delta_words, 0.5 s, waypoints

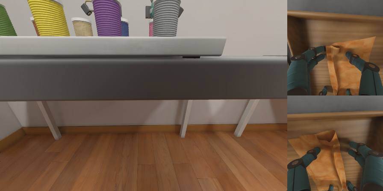R 53 -20 419, 0 100 -1, 3 -1 -100, 73, tips 0 -47 146, 12 44 146, -12 42 147. L -115 -20 401, 0 100 -1, -3 1 100, 55, tips 0 36 145, 12 -36 147, -12 -35 147. Base. Head 0 23. Camera 3, 0 39 92, 100 0 0

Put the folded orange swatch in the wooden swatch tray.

R up 33 away 6 ccw 1 close 33t500519500i500484500m500486500 L left 2 up 33 away 4 ccw 1 close 22t500486498i500512499m500512499
